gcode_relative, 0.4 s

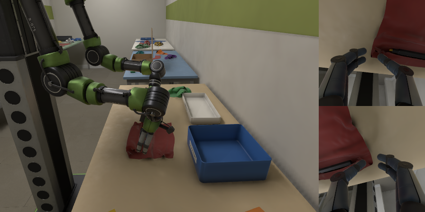R 431 -294 66, -29 3 -96, -27 -96 5, 26, tips 0 -22 146, 12 21 147, -12 21 147. L 434 13 64, -33 0 -95, 5 -100 -2, 26, tips 0 22 145, 12 -20 147, -12 -21 147. Base. Camera 455 -946 524, 5 91 -40, 100 -5 0

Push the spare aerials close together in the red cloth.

T1 G91 G1 X-1.3 Y-11.3 Z7.1 A-1.5 B-4.7 C-4.5 S26.8
T2 G91 G1 X-1.0 Y4.5 Z7.7 A0.6 B-4.1 C1.5 S25.5
